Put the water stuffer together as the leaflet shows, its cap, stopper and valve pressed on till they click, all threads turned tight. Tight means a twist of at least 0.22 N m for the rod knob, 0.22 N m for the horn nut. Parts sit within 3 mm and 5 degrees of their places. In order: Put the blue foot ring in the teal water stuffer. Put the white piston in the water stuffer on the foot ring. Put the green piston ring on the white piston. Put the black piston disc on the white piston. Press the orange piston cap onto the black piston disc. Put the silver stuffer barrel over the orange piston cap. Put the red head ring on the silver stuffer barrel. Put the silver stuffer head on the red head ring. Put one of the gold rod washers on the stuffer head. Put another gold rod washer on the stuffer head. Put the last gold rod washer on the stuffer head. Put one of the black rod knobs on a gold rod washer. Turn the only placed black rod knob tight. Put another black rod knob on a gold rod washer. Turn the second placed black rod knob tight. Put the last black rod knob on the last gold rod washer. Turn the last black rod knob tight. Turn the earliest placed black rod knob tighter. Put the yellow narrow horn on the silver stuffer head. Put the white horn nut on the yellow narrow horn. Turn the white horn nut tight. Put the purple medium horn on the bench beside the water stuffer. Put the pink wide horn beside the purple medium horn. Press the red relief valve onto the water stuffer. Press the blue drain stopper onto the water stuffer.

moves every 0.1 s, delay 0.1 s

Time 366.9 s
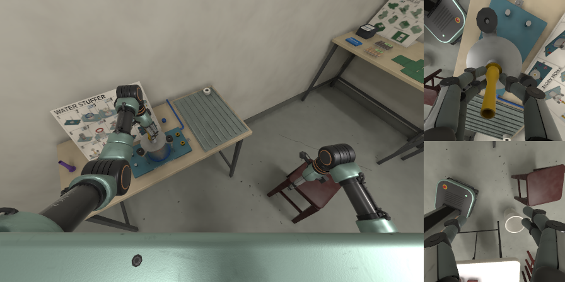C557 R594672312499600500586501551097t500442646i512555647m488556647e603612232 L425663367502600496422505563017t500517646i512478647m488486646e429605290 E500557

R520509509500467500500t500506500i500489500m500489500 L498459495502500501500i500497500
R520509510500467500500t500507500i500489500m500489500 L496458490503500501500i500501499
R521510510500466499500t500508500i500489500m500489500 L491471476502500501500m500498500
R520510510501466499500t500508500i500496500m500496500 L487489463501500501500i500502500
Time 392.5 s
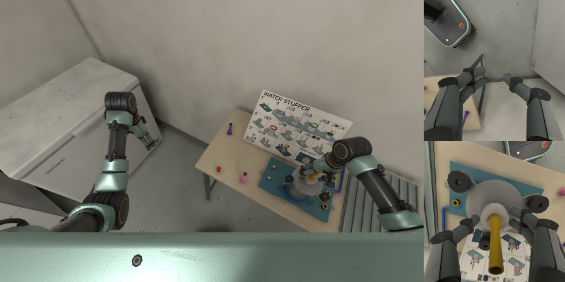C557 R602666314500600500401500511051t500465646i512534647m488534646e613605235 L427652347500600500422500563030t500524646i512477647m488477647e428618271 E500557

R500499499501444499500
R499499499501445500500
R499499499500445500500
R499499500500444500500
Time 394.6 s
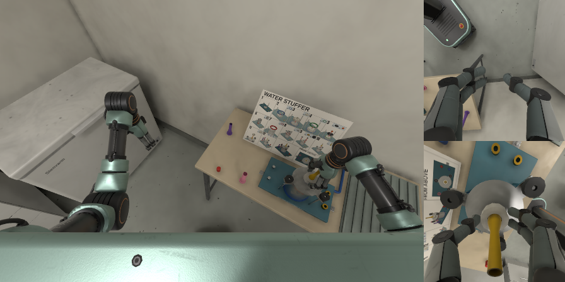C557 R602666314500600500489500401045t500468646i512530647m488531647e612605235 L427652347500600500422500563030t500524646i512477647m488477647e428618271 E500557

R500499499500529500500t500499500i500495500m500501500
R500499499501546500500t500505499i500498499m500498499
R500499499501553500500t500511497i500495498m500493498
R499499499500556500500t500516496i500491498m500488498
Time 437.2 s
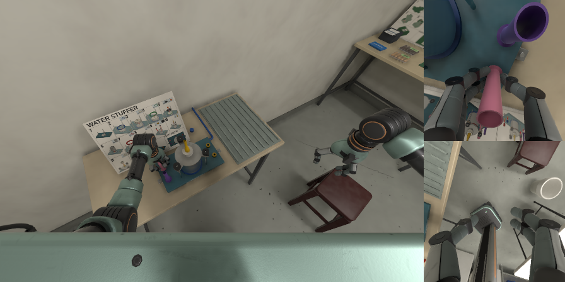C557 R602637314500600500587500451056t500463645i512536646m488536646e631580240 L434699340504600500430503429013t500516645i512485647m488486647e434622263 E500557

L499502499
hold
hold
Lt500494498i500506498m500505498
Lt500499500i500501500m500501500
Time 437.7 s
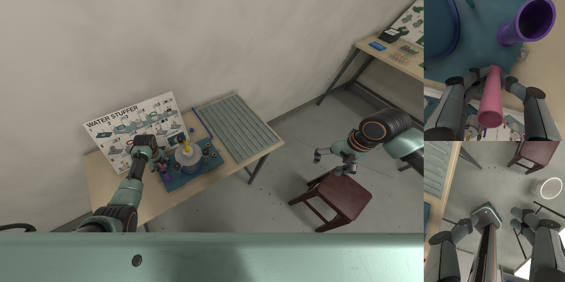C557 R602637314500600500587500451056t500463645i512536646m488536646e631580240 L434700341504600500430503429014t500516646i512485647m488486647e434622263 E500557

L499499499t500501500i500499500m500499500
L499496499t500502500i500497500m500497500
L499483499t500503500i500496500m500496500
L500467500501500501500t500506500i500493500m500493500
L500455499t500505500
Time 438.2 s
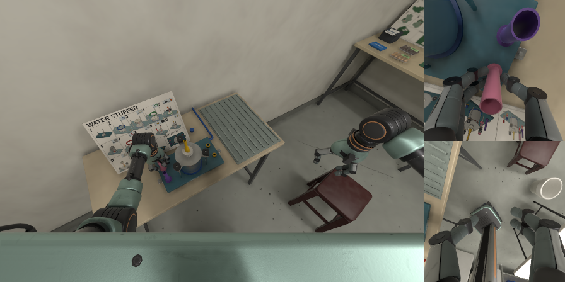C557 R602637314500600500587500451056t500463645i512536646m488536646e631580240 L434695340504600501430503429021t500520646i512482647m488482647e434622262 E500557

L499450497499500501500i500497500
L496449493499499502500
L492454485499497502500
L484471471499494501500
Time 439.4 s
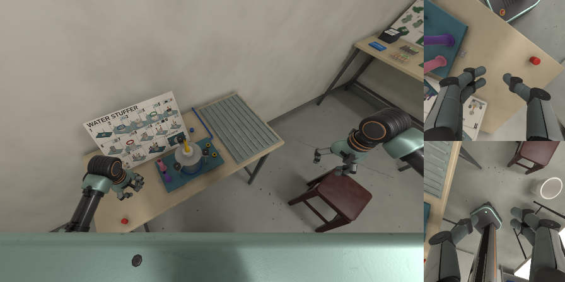C557 R602637314500600500587500451056t500463645i512536646m488536646e631580240 L414679302500600500451500413029t500524646i512477647m488477647e407619225 E500557

L477517455500491499500
L477517455500492500500
L478518457500492500500
L485517470500494500500
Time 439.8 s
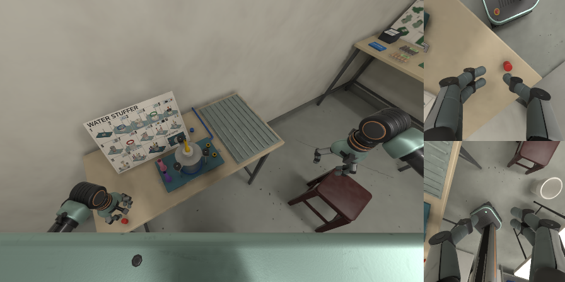C557 R602637315500600500587500451056t500463645i512536646m488536646e631581240 L405687283500600500462500407029t500524646i512477647m488477647e392605210 E500557

L492517483
L497512494500499500500
L499507498
L500503500
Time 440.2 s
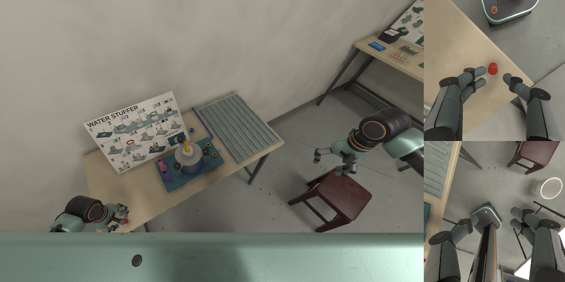C557 R602637315500600500587500451056t500463645i512536646m488536646e631581240 L401694276500600500467500406029t500524646i512477647m488477647e390601205 E500557

hold
hold
hold
L499509500
L499518501
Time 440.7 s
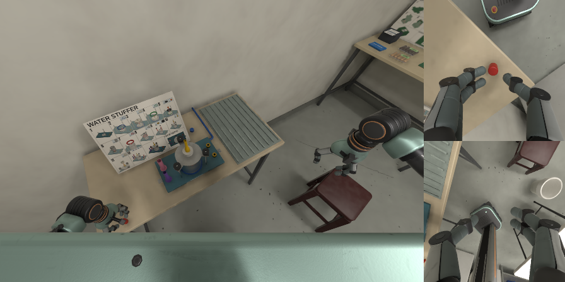C557 R602637315500600500587500451056t500463645i512536646m488536646e631581240 L401694277500600500466500406029t500524646i512477647m488477647e392603206 E500557

L500519501
L501516500
L500511499
L499505499
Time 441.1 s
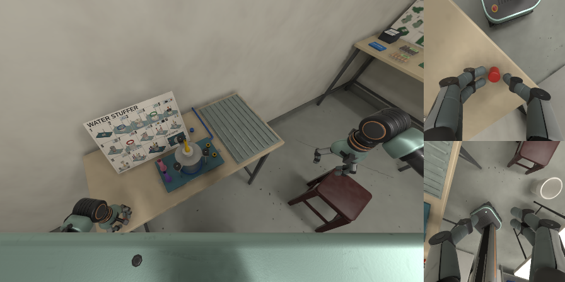C557 R602637315500600500587500451056t500463645i512536646m488536646e631581240 L401702277500600500466500406029t500524646i512477647m488477647e397607206 E500557

hold
L500500499
hold
hold
Lt500495500i500506500m500505500
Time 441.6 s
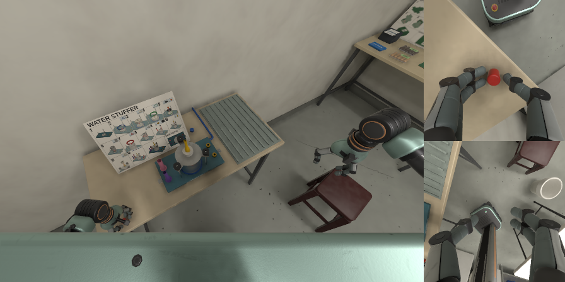C557 R602637315500600500587500451056t500463645i512536646m488536646e631581240 L401703277500600500466500406029t500524646i512477647m488477647e398608207 E500557

Lt500494500i500507500m500506500
Lt500494500i500507500m500506500
Lt500494499i500507499m500506499
Lt500494499i500507499m500506499
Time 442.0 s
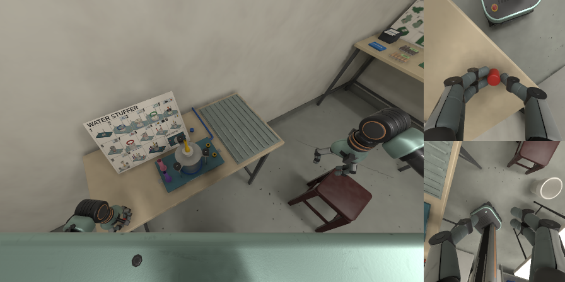C557 R602637315500600500587500451056t500463645i512536646m488536646e631581240 L401703277500600500466500406017t500518646i512484647m488483647e398608207 E500557

Lt500499500i500502499m500505500
Lt500499500i500503499m500499500
Lt500491497i500508497m500504498
Lt500484493i500513495m500509496
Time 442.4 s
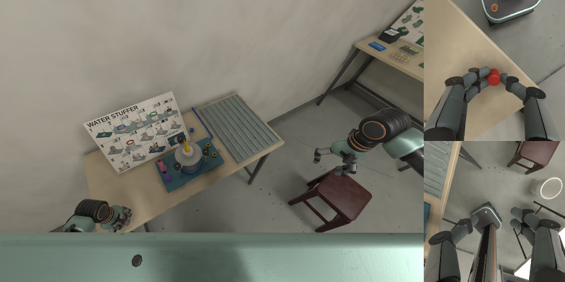C557 R602637315500600500587500451056t500463645i512536646m488536646e631581240 L401703277500600500466500406015t500517646i512485647m488486647e398608207 E500557

Lt500479490i500517493m500514494
R498499498 Lt500481491
R489499492 Li500518493
R480499485 L500497500t500487495i500514495m500509497
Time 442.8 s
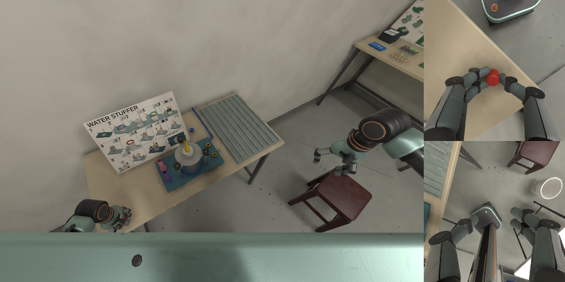C557 R601637314500600501587500451056t500463645i512536646m488536646e631581240 L401703277500600500466500406011t500515645i512485647m488487646e398608207 E500557

R479499485 L505486501t500488495
R482499487 L511474502
R489499492 L519466505
R495499495 L527461508
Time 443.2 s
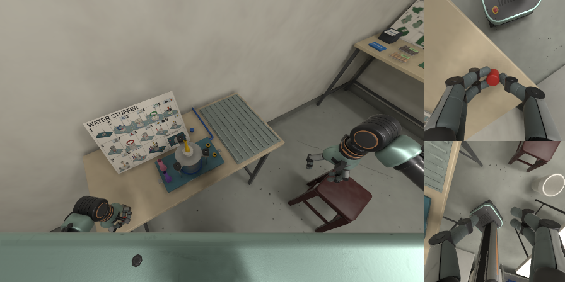C557 R593637308501600501587500451056t500463645i512536646m488536646e630583238 L406694279500600500466500406012t500515645i512485647m488487646e396606206 E500557

L530459510t500486494
R500500499 L530460510t500484493i500516494m500511496
L530461509t500483492i500517493m500512495
L530460509t500484493i500516494m500511496
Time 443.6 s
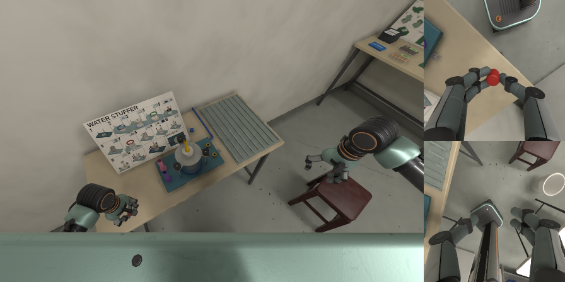C557 R592637308500600500587500451056t500463645i512536646m488536646e630583238 L418678282500600500466500406011t500515645i512486647m488487646e398608205 E500557

L528461508t500483492i500517493m500512495
L527463508t500482492m500513495
L522469507
L516478505
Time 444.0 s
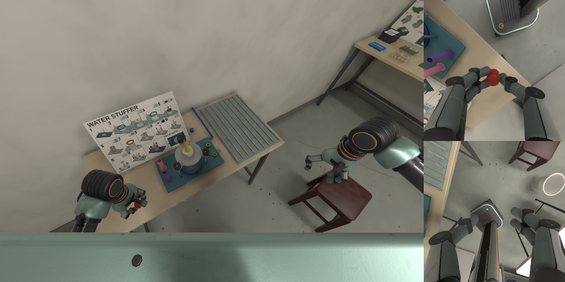C557 R592637308500600500587500451056t500463645i512536646m488536646e630583238 L430662286500600500467500406011t500515645i512486647m488488646e412616209 E500557

L509488502t500484493i500516494m500511496
L504494500t500487495i500513495m500508497
hold
hold
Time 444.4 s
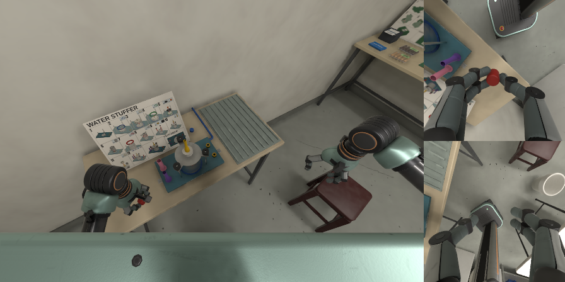C557 R592637308500600500587500451056t500463645i512536646m488536646e630583238 L434657287500600500466500406011t500515645i512486647m488487646e423621212 E500557

hold
hold
hold
B504496500
B510489500
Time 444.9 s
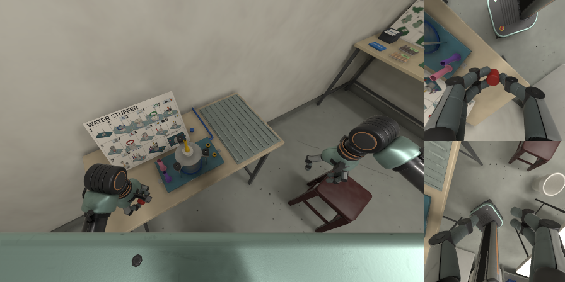C557 R592637308500600500587500451056t500463645i512536646m488536646e630583238 L434657287500600500466500406012t500515645i512486647m488487646e423621212 E500557

B518482500
L503499503 B525475500
R504502504499500501500 B531468500
B536462500
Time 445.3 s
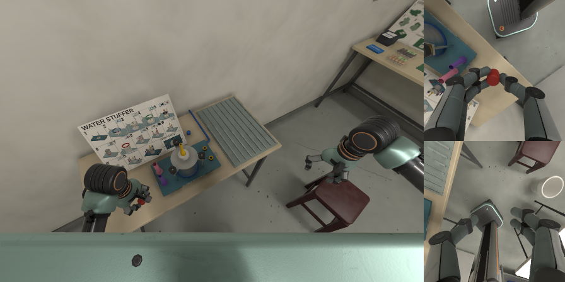C557 R593636308501600501587500451056t500463645i512536646m488536646e631583239 L434657288501600500466501406012t500515645i512486647m488487646e424621214 E500557

B541458500
B545455500
B546454501
B546453501
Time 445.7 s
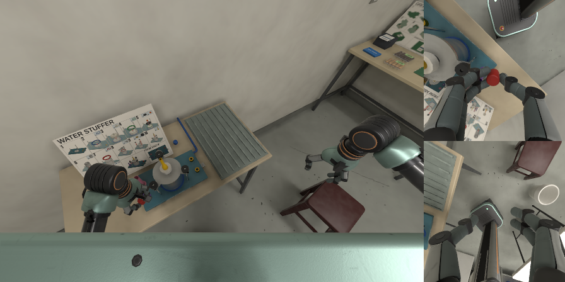C557 R592637308500600500587500451056t500463645i512536646m488536646e630583239 L434657288500600500466500406012t500515645i512486647m488487646e423621213 E500557

R499499499 B547452500
B546453500
B544456500
B538461500
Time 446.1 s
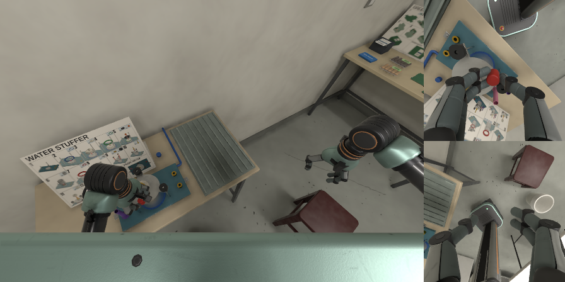C557 R592637308500600500587500451056t500463645i512536646m488536646e630583238 L434657288500600500466500406012t500515645i512486647m488487646e423621212 E500557

B534465500
B529470500
B523477500
B515484500
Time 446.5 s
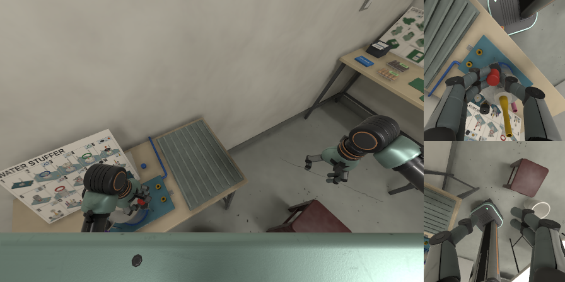C557 R592637307500600500587500451056t500463645i512536646m488536646e629582237 L433657287500600500466500406012t500515645i512486647m488487646e422620211 E500557

B507492500
hold
hold
hold
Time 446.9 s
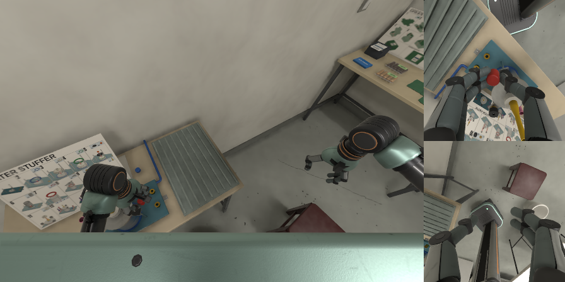C557 R592637307500600500587500451056t500463645i512536646m488536646e629582237 L433657287500600500466500406012t500515645i512486647m488487646e421620210 E500557

hold
hold
hold
hold
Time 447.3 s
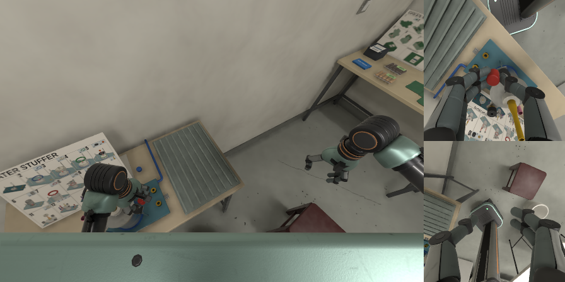C557 R593637308500600500587500451056t500463645i512536646m488536646e630583238 L434657288500600500466500406012t500515645i512486647m488487646e423621212 E500557

hold
hold
L494511509
L489524522
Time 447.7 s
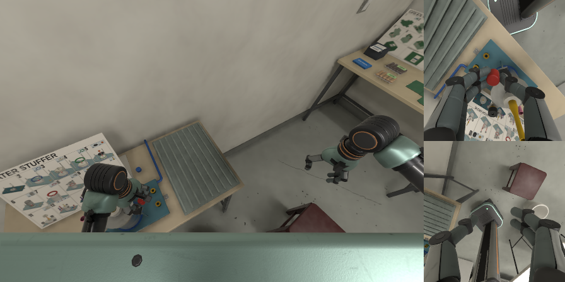C557 R592637308500600500587500451056t500463645i512536646m488536646e630583238 L433657288500600500466500406012t500515645i512486647m488487646e422621214 E500557

L485532530
L484535534t500485494i500515494m500510496
L485532531t500483492i500516493m500511495
L488528526t500482491i500518492m500513494
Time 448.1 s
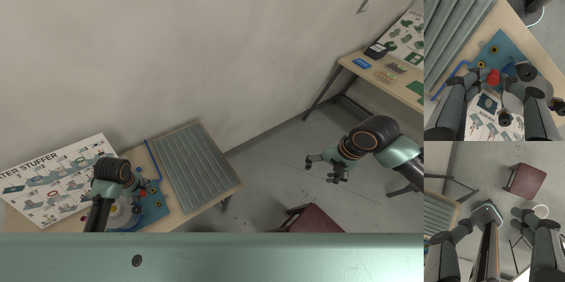C557 R592637308500600500587500451056t500463645i512536646m488536646e630583238 L428670300500600499467499406011t500515645i512486647m488487646e420623222 E500557

L490524520m500512495
L492521515
L495519510t500482492
L497517506
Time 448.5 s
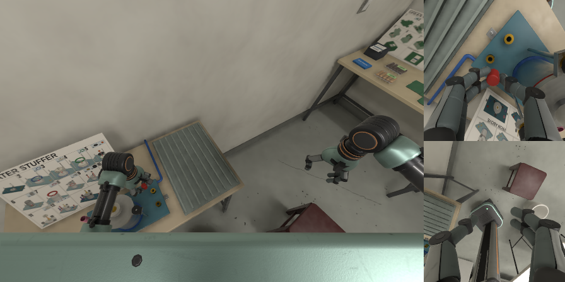C557 R592637308500600500587500451056t500463645i512536646m488536646e630583238 L423681309500600499466500406011t500515645i512486647m488488646e420624230 E500557

L498514503t500484493i500516493m500510496
L498513501t500488495i500513495m500508497
L499513499
L500512499
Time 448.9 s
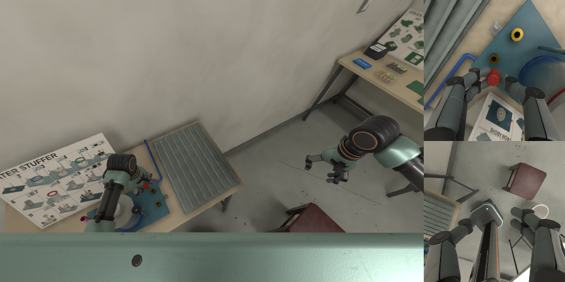C557 R592637308500600500587500451056t500463645i512536646m488536646e630583238 L423688312500600500466500406011t500515645i512486647m488488646e421624232 E500557

L500509499t500487495
L500507499
hold
L499501499
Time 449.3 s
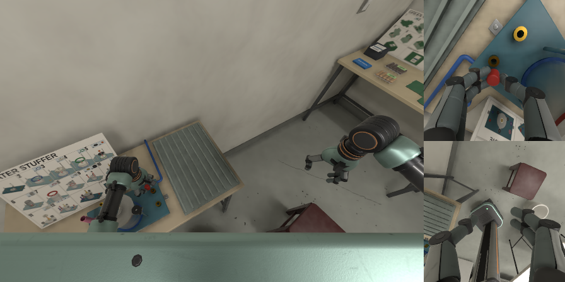C557 R592637308500600500587500451056t500463645i512536646m488536646e630583238 L423693312500600500466500406011t500515645i512486647m488488646e422625233 E500557

L499501499
hold
hold
hold
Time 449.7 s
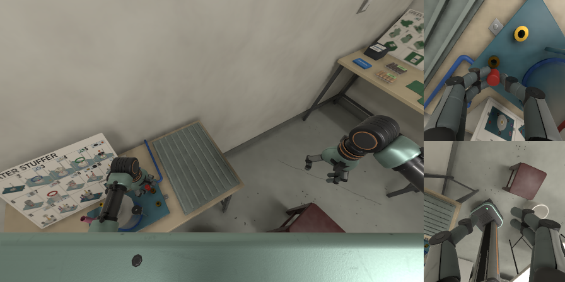C557 R592637308500600500587500451056t500463645i512536646m488536646e630583238 L423694312500600500466500406012t500515645i512486647m488488646e423625233 E500557

L501499499
L503499498
L504500497
L505500497
L505500497
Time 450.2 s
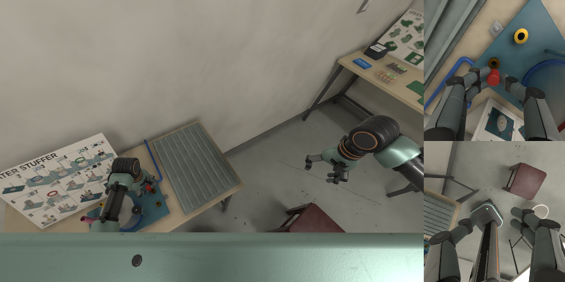C557 R592637308500600500587500451056t500463645i512536646m488536646e630583238 L424694311500600500466500406012t500515645i512486647m488488646e424625232 E500557

L505500497
L505500498
L504500498
L502502498
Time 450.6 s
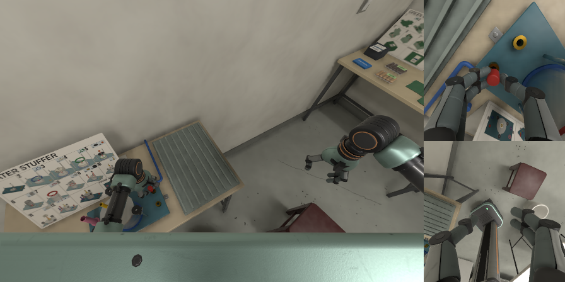C557 R592637308500600500587500451056t500463645i512536646m488536646e630583238 L427694310500600500466500406012t500515645i512486647m488488646e426625231 E500557

L501504499
L500505499
L499505499
L499505499
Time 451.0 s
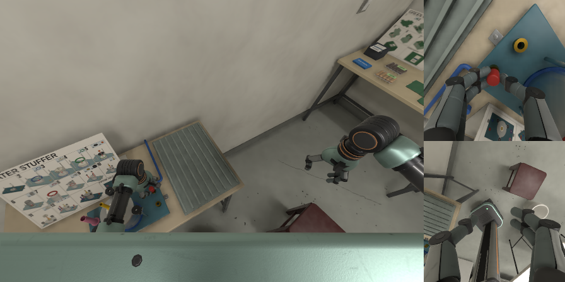C557 R592637308500600500587500451056t500463645i512536646m488536646e630583238 L427696310500600500466500406011t500515645i512486647m488488646e427625232 E500557

L499505499t500486494i500514494
L499505499t500484493i500515494m500510496
L499505499t500482492i500516493m500511496
Li500517493m500512496
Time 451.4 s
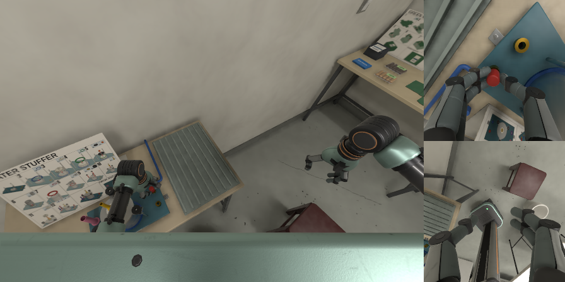C557 R592637308500600500587500451056t500463645i512536646m488536646e629583238 L427697311500600500466500406011t500515645i512486647m488488646e427625232 E500557

Lt500482492
hold
L499505499t500479490i500519492m500513494
L499508498t500478489i500520491m500515493
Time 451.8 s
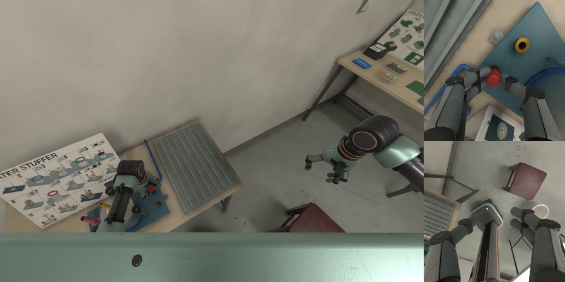C557 R592637308500600500587500451056t500463645i512536646m488536646e629583238 L427697311500600500466500406011t500515645i512486647m488488646e427625232 E500557

L499510498t500477489i500521491
L499510498
L499511499i500520491m500516493
L499511499
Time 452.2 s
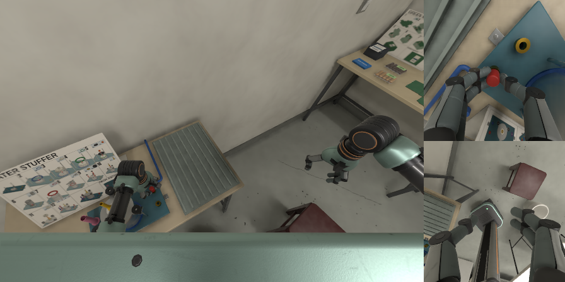C557 R592637308500600500587500451056t500463645i512536646m488536646e629583239 L427698311500600501466500406010t500515645i512486646m488489645e427625233 E500557

L499510499
L499510499
L500511499
L499512499
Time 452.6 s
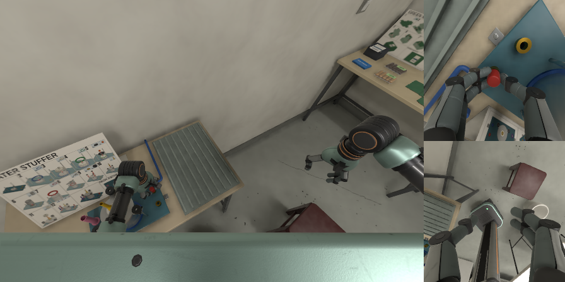C557 R592637308500600500587500451056t500463645i512536646m488536646e629583239 L427699311500600501466501406010t500515645i512487646m488489645e427626233 E500557

hold
L499512498
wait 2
L499509498
L499506498
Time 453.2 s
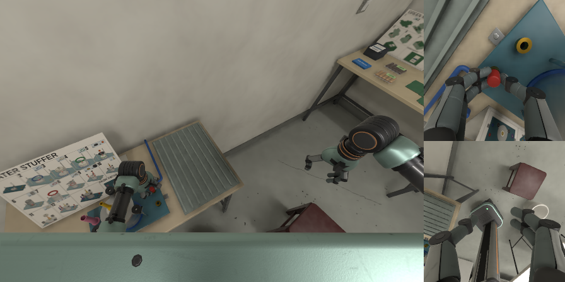C557 R592637308500600500587500451056t500463645i512536646m488536646e629583239 L427699311500600501466501406010t500515645i512487646m488489645e427626234 E500557

L500505499
L500504499
hold
hold
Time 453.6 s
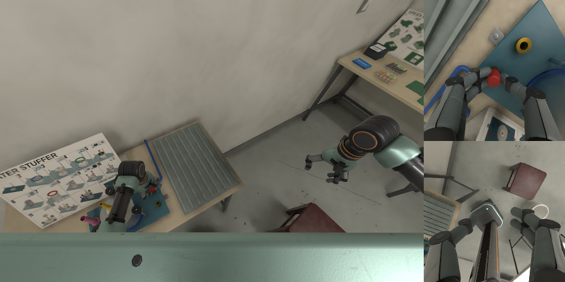C557 R592637308500600500587500451056t500463645i512536646m488536646e630583238 L427698311500600500466500406010t500515645i512487646m488489645e427626233 E500557

Lt500488495i500510497m500508497
L500503499t500501500i500501500m500501500
Lt500501500i500499500m500499500
L499502498t500502500i500497500m500497500
Lt500502500i500496500m500496500
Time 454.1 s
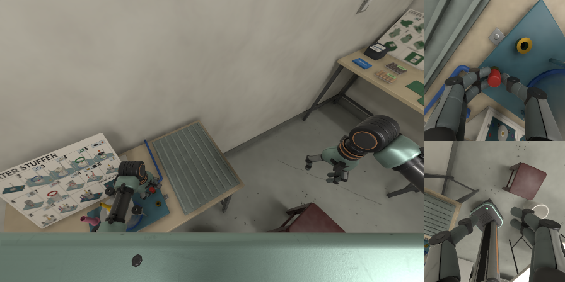C557 R592637308500600500587500451056t500463645i512536646m488536646e630583238 L427699310500600500466500406015t500518645i512485646m488488645e428625232 E500557

L499497498t500507500i500491500m500490501
L499483499t500507500i500491500m500488501
L496470503500498500500t500505500i500494500m500491501
L485475517500491501500
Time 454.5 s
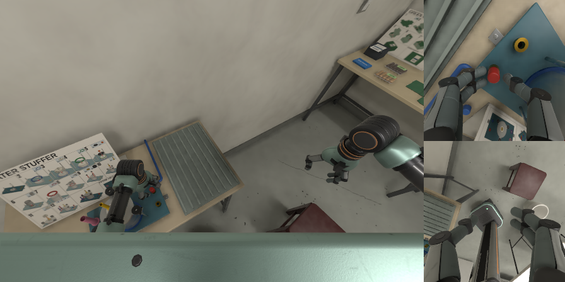C557 R592637308500600500587500451056t500463645i512536646m488536646e630583238 L427694310500600500467500406030t500525645i512477646m488478646e427625232 E500557

L472487532500484503500m500499500
L465498539500480503500
L465502540500479503500
L465503539500479503500
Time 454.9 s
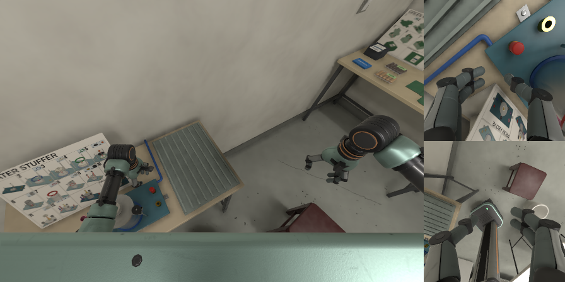C557 R592637308500600500587500451056t500463645i512536646m488536646e630583238 L415690324496600499491499400033t500526645i512476646m488476646e420624243 E500557

L467504537501480503500
L476508525501486503500
L486512514501492502500
L495511505501497501500
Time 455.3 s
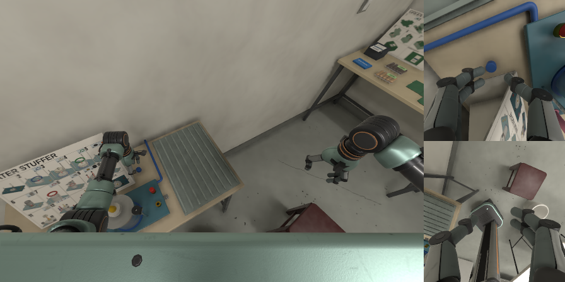C557 R592637308500600500587500451056t500463645i512536646m488536646e630582237 L403693338493600498516499401033t500526645i512476646m488476646e417619260 E500557

L499506501
hold
L500500499
hold
hold
